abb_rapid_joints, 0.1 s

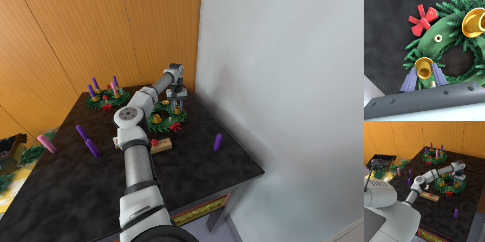R joints -10 102 87 54 82 100 146, 868 -200 62, 0 0 -100, 20 98 0, 38. Torso joints 666. Base. Head -18 38. Camera 252 -27 470, 75 -25 -62, -31 -95 0
MoveAbsJ [-10.0,101.6,86.5,54.1,82.5,99.5,146.4], vmax, fine, tool0;
g_MoveTo 38.2;
Set_torso [666.1];
Set_base [0.0,0.0,0.0];
Set_head [-18.2,38.1];

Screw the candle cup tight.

MoveAbsJ [-10.2,102.1,87.4,54.4,81.6,99.0,118.3], vmax, fine, tool0;
Set_base [-0.2,0.2,0.0];
